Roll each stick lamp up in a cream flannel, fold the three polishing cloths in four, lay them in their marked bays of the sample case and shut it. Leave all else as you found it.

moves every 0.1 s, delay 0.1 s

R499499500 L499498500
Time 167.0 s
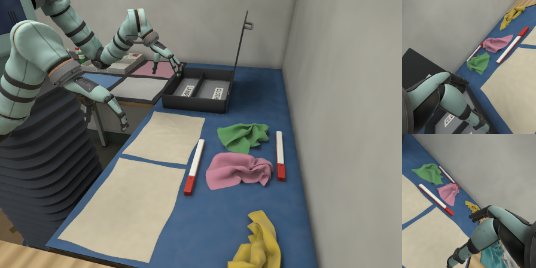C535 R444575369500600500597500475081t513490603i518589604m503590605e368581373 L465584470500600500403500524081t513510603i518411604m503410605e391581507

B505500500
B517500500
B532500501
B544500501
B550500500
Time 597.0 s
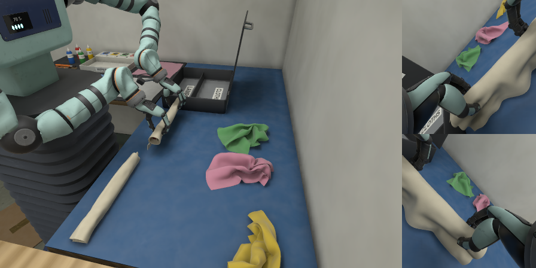C535 R464614418503600500598497478023t513522604i518558605m503558605e394581364 L473614460503600499403503522023t513477604i517442605m503442605e442535531

hold
hold
hold
hold
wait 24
R498506500 L499505500
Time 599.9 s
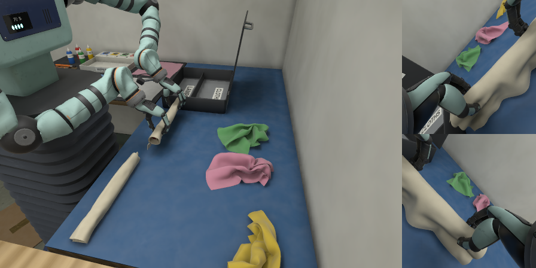C535 R463614418503600500598497478023t513522604i518558605m503558605e394581364 L473614461503600499403503522023t513477604i517442605m503442605e442535531

R498513500 L498512501
R497515500 L497514501e500507496
R496515500 L496514501
R494512501 L494512501
R491508501 L491508502
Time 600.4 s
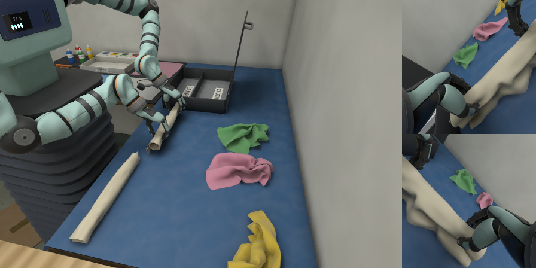C535 R463621419503600500598497478023t513522604i518558605m503558605e393581363 L472621461503600499403503522023t513477604i517442605m503442605e442538530

R488506502 L488505502
R486505503 L486504503
R485503503 L485504503
R485502503e493503500 L485503503
R485502503e494503500 L485502503
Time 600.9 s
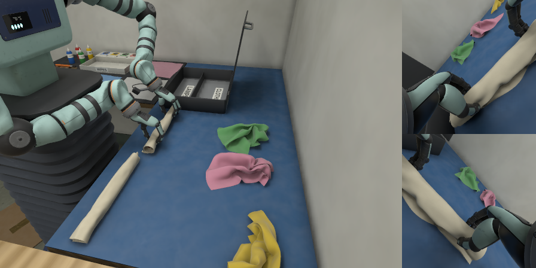C535 R457625420503600500598497478023t513522604i518558605m503558605e389582364 L466625463503600499403503522023t513477604i517442605m503442605e438541531

R485502503500500501500 L486501503
R486501502 L486501503
R488501502 L487500502
R489500502 L489500502e498500502
R491499502 L491500502
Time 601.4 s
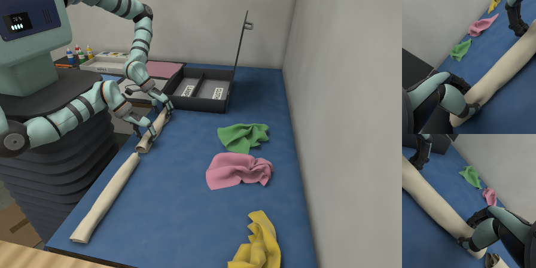C535 R449627422502600500598498478023t513522604i518558605m503558605e385584364 L459626464503600499403503522023t513477604i517442605m503442605e434543533

R495500500
hold
R499499499
hold
hold
R499499500 L499500500500499501500
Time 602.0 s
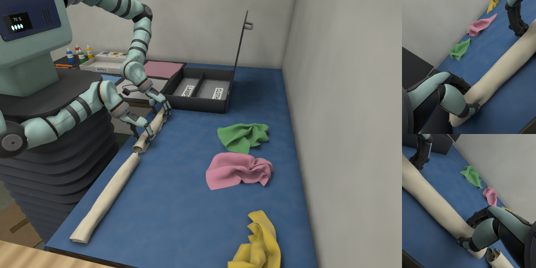C535 R447627423502600500598498478023t513522604i518558605m503558605e383585364 L457627465503600499403503522023t513477604i517442605m503442605e434543533

R499500500500500499500
Rt500510497i500492498m500498499 L499500500t501491498i500506499m500503500
Rt500502499i500498499m501500500 Lt500499500i500501500m500499500
Rt499495500i500505500m500504500 Lt500506500i500496500m500496500
Rt499494500m500505500 L499498499t500507500i500495500m500495500
